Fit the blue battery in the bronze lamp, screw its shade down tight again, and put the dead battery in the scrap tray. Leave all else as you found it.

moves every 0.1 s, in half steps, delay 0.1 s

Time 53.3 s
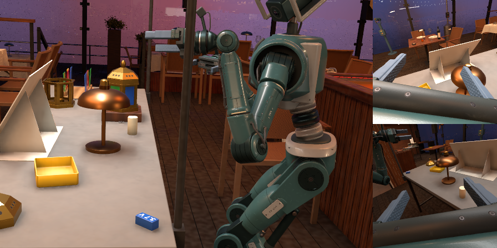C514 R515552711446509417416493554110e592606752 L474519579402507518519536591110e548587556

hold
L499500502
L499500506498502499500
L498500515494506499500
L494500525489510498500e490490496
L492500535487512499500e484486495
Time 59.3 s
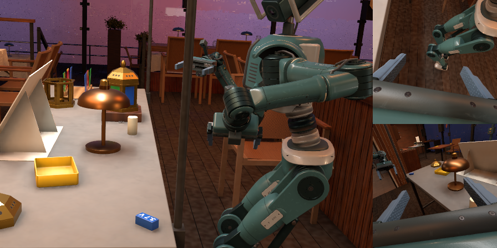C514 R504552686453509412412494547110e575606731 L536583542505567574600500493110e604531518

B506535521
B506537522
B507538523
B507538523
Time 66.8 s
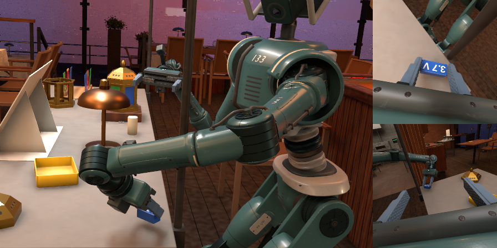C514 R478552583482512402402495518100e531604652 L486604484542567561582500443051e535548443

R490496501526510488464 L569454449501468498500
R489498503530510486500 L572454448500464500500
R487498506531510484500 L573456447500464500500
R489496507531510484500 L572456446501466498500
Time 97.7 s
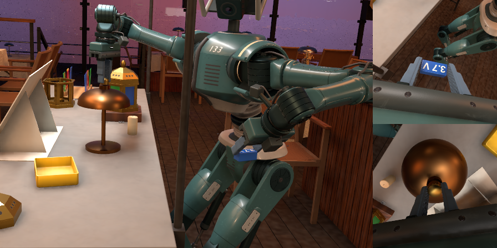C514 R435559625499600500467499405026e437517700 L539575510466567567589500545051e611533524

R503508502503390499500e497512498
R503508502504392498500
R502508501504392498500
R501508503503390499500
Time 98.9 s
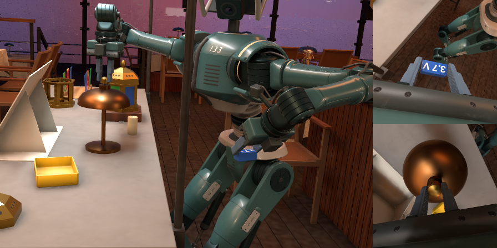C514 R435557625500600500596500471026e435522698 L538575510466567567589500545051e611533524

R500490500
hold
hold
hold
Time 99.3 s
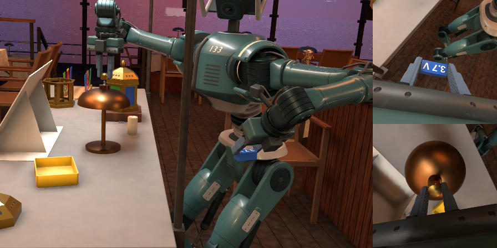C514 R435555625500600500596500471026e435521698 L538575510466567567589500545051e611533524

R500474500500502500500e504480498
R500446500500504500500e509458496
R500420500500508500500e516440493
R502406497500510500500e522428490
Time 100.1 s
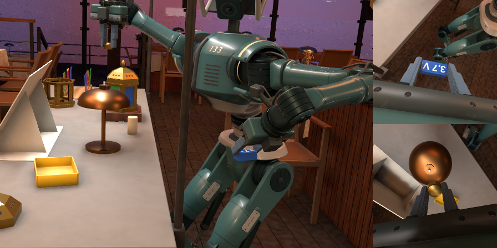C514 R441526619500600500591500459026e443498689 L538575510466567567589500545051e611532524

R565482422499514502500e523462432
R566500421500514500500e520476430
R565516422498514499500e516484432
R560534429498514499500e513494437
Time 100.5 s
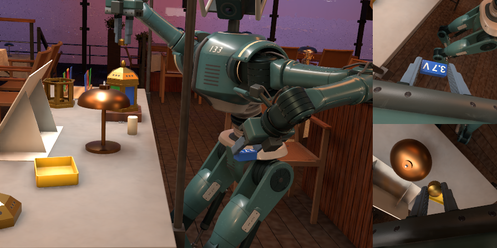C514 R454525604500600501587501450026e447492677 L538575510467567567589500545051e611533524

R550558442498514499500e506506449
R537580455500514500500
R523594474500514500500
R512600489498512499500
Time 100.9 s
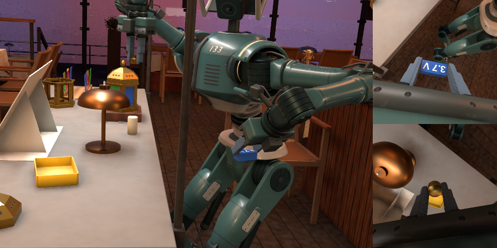C514 R464542592500600501580501440026e447495664 L539575510466567567589500545051e611532524

R502602497498512499500
R500602500499512502500
R500602500499510502500
R500604500500510500500
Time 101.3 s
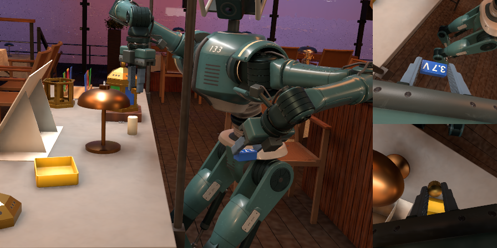C514 R465564591499600500574501433026e443504663 L539575510466567567589500545051e611532524

R499604502500512500500
R499602502500512500500
R500602500498510499500
R500604500498510499500e492544483
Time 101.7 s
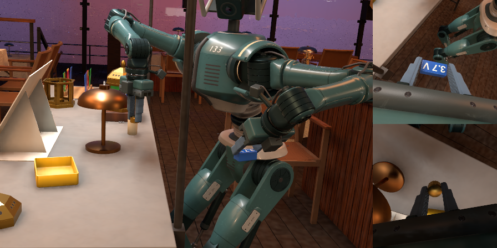C514 R465587591500600500568500427026e439514660 L539575510466567567589500545051e611532524

R500604500500512500500
R500598500499510502500
R500586500499506502500
R500570500500504500500
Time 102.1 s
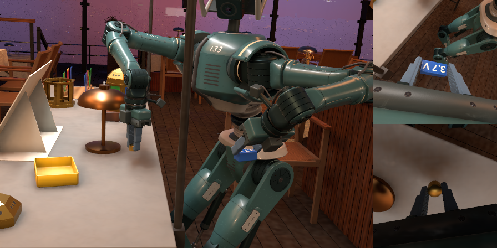C514 R465608591500600500563500422026e438524655 L538575510466567567589500545051e611532524

R500548500
R499530502
R500514500
hold
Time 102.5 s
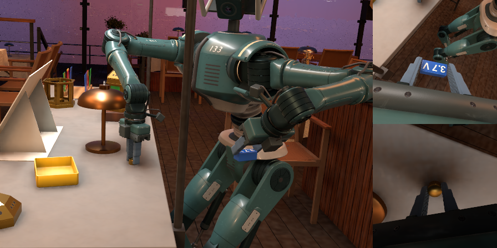C514 R465615591500600500562500421026e438529654 L539575510466567566589500545051e611532524

hold
R500506500500500500518
hold
hold
hold
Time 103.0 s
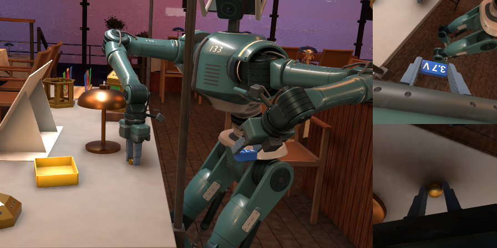C514 R465616591500600500562500421041e438529654 L538575510466567567589500545051e611532524

R502494501
R500476500
R500454500500502500512
R504442498497512493500
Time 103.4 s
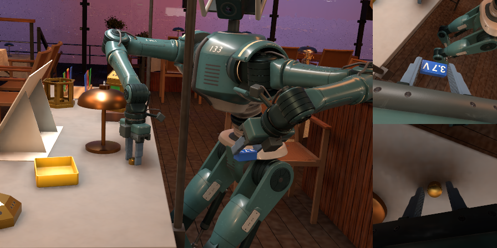C514 R465613591500600500562500421044e438526655 L538575510466567567589500545051e611532524

R506438494495524490500
R508436491494532487500
R508434491493534484500e498470527
R508434491493532484500e499472525
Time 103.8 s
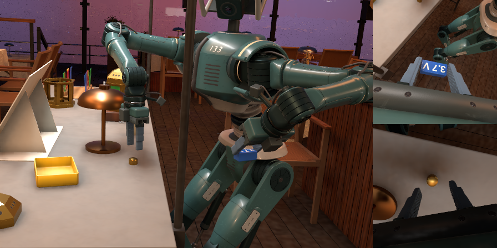C514 R466599590508600496546493411056e437521661 L538575510466567567589500545051e611532524

R508434491492532486500
R508436491492532486500
R508436491492532486500
R506436490495532485500
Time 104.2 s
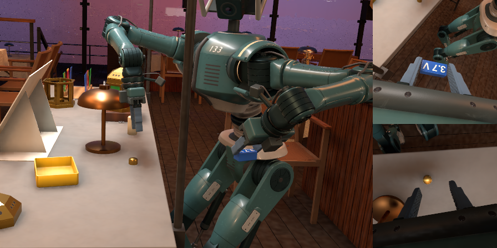C514 R468584588516598487522484404056e437516666 L538575510466567567589500545051e611532524

R506436490495532485500
R506436490492534486500
R507436493492534486500
R503440495493532484500e505476526
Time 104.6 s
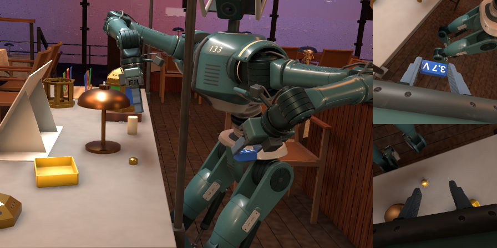C514 R469570586522595478495478402056e437511671 L538575510466567567589500545051e611532524

R499444497492532486500
R496450502492532486500
R492454509492532486500
R487460513493532484500
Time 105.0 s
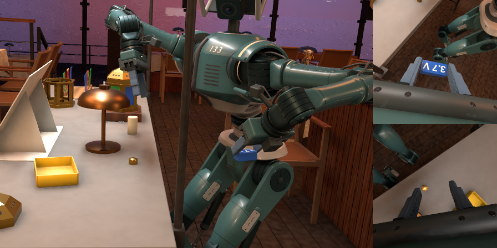C514 R469558586526591467469476408056e438507679 L539575510466567567589500545051e611533524

R485466517493532484500
R480472521492532486500
R476476527492532486500
R473482533494532487500
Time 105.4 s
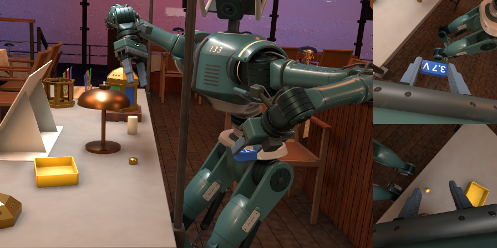C514 R465551590526586456445476420056e438507690 L539575510466567567589500545051e611533524

R470488538494532487500e509502565
R465492542492532486500e512508568
R463496545493532484500e513514570
R460500548493532484500
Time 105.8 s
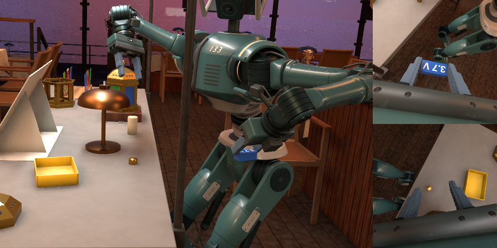C514 R459549597524581447427479435056e440508701 L539575510466567567589500545051e611532524

R460502548494532487500
R459502550494532487500
R458502549495532485500
R458502549493534484500
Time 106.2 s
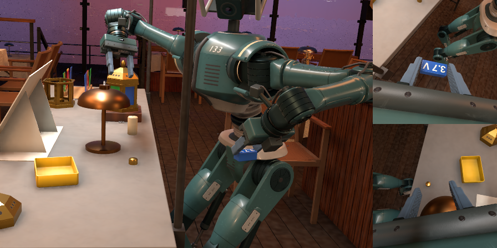C514 R449549609517576437410486459056e445515720 L539575510466567567589500545051e611532524

R458502549492534486500
R459502550494532487500
R460502548494530487500
R466502540496526488500
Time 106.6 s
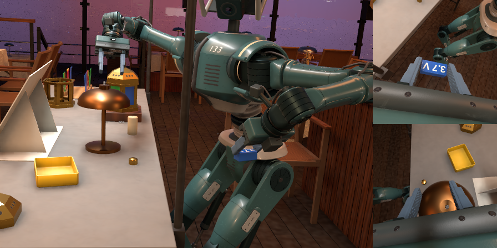C514 R440549620509571430402495483056e452521733 L538575510466567567589500545051e611532524

R474502531496520491500
R485500517
hold
hold
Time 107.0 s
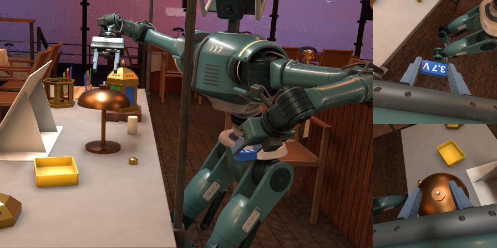C514 R435549625504569427400500495056e455523736 L538575510466567567589500545051e611532524

hold
hold
R500514496
R500532493e498498499
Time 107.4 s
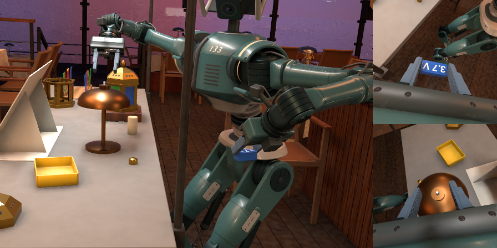C514 R435550625504569428400500495056e454523736 L539575510466567567589500545051e611532524

R500544493
R500544496
R501538498
R500526500
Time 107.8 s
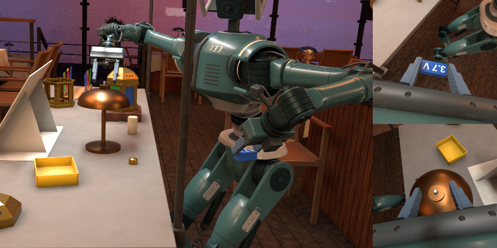C514 R435559624504569428400500495056e454524736 L538575510466567567589500545051e611532524

R500512500
hold
hold
R500500500500500500460
R500500500500500500460
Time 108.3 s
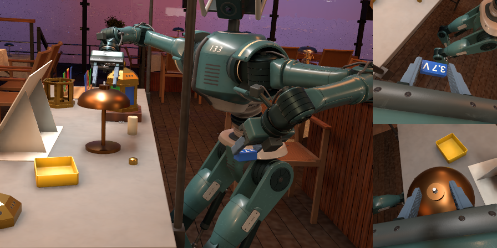C514 R435561624504569427400500495055e454525736 L538575510466567567589500545051e611532524

R500500500500500500460
R500500500500500500460
R500500500500500500463
hold
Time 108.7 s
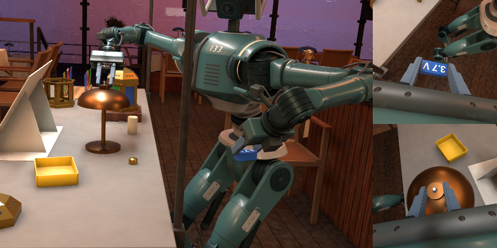C514 R435561624504569427400500495031e454525736 L538575510466567567589500545051e611532524

hold
hold
R500480500
R500456500
R500438500
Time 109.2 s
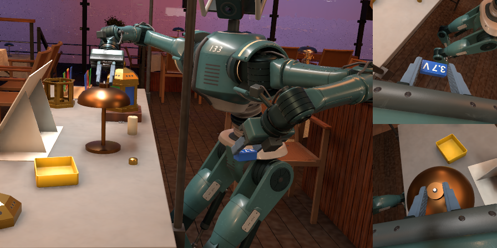C514 R435556624504569428400500495031e454524736 L538575510466567567589500545051e611532524

R501432498
R503432492
R504434482500502500500
R514446459500506500500e487456468
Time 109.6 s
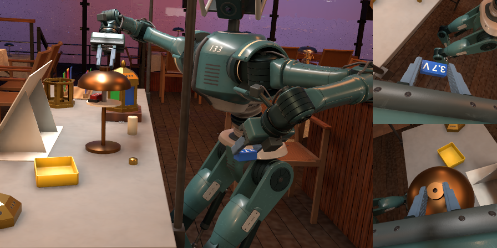C514 R436542622504569428400500495031e453519733 L538575510466567567589500545051e611532524

R522462434500512500500
R529480415499514502500
R532496407499514502500
R532514407498514499500
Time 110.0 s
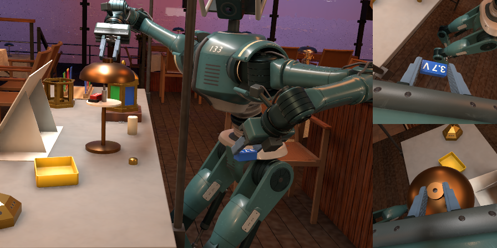C514 R442537605496569428400500505031e448507719 L538575510467567567589500545051e611532524

R532528407498514499500e485444411
R531544413499516502500e492446408
R528554421499516502500e496456404
R525566429498516499500e495472402
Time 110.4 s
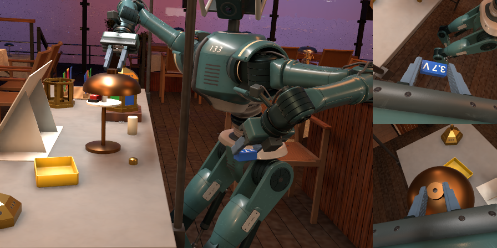C514 R448546586488569429401500516031e445496699 L539575510466567566589500545051e611532524

R521574433498516499500
R520580437499516502500
R521582440499514502500
R520582442500514500500
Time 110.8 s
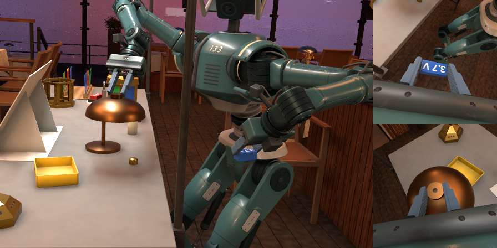C514 R453561574481569430404500526031e444496682 L538575510466567566589500545051e611532524

R518582441500514500500e489556404
R518582441500514500500e497558406
R520582442500514500500e502564409
R518582448499514502500e507568417
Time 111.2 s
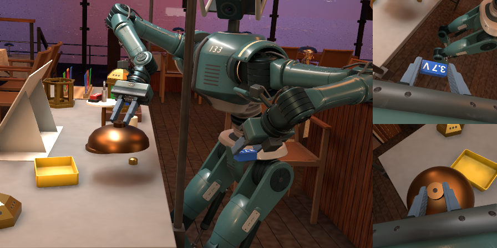C514 R458581559473569433407500538031e442511657 L538575510466567567589500545051e611532524

R514580455497514501500e511568429
R509574470e508560453
R505566489500502500500
R500550500
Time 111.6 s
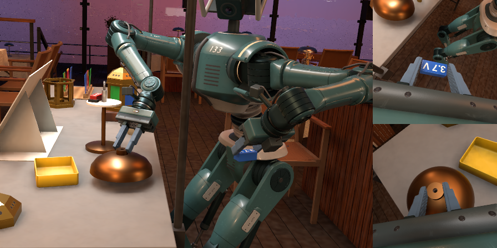C514 R460597552469569434410500543031e443524645 L539575510466567567589500545051e611533524

R499532502
R499516502
hold
hold
